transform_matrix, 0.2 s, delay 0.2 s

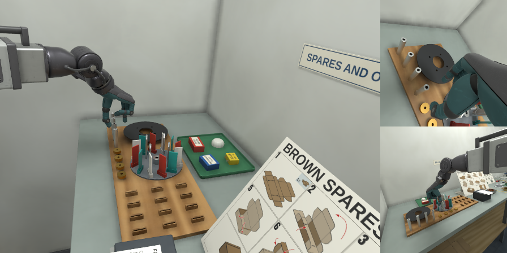R 645 150 971, -4 -1 -100, 93 35 -4, 27, tips 15 15 122, 15 76 123, 6 36 87, -8 31 78, -19 32 71. Base. Camera 439 -605 1335, 49 76 -43, 86 -50 9
matrix: -0.355 0.934 -0.037 0.645 0.935 0.355 -0.014 0.150 0.000 -0.040 -0.999 0.971; gripper: 0.027; thumb: 0.015 0.015 0.122; index: 0.015 0.076 0.123; middle: 0.006 0.036 0.087; ring: -0.008 0.031 0.078; little: -0.019 0.032 0.071
base: 0.000 0.000 0.000

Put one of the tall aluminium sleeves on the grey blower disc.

matrix: -0.355 0.934 -0.029 0.638 0.935 0.355 -0.008 0.169 0.002 -0.030 -1.000 0.954; gripper: 0.012; thumb: 0.015 0.026 0.122; index: 0.015 0.067 0.123; ring: -0.008 0.032 0.077; little: -0.018 0.032 0.070
